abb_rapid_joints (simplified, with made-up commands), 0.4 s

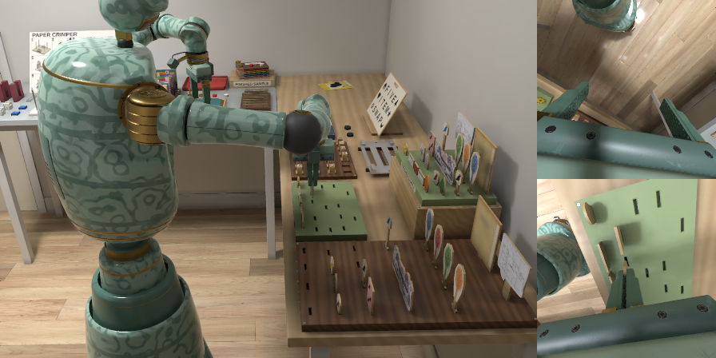R joints 92 34 -98 94 -125 95 -33, 510 -162 66, 0 -1 -100, 91 -42 0, 3. L joints 113 61 -90 141 -113 113 -137, 320 222 220, 0 0 -100, 0 100 0, 110. Torso joints 306. Base. Camera -122 -1271 748, 36 81 -47, 91 -42 -2
T_ROB_R: MoveAbsJ [92.3,34.1,-97.8,93.8,-124.9,95.2,-33.0], v10, fine, tool0;
T_ROB_R: g_MoveTo 2.7;
T_ROB_L: MoveAbsJ [112.6,61.0,-89.6,141.2,-112.9,113.3,-136.7], v10, fine, tool0;
T_ROB_L: g_MoveTo 110.0;
Set_torso [305.7];
Set_base [0.0,0.0,0.0];

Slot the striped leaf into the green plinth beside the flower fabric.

T_ROB_R: MoveAbsJ [91.3,33.9,-97.9,93.2,-125.3,94.3,-32.9], v10, fine, tool0;
T_ROB_R: g_MoveTo 0.0;
